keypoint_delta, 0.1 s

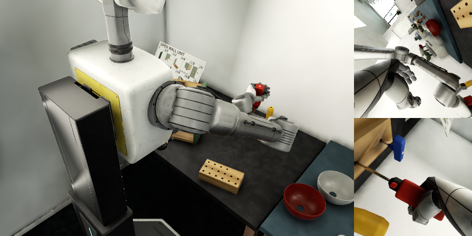R 457 754 1178, 95 15 26, -26 -4 96, 0, tips 18 43 129, 23 57 132, 6 50 130, -12 57 129. L 143 684 901, 74 -13 66, -64 15 75, 44, tips 14 -21 134, 25 -81 136, 6 -81 135, -11 -82 131. Base. Camera 1736, 0 61 79, 100 0 0

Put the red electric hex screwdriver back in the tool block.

R499505499499502501499502501t501518495i499489496m500500499r500498500 L500500500502499496496501503t500500500i500500500m500500500r500499500
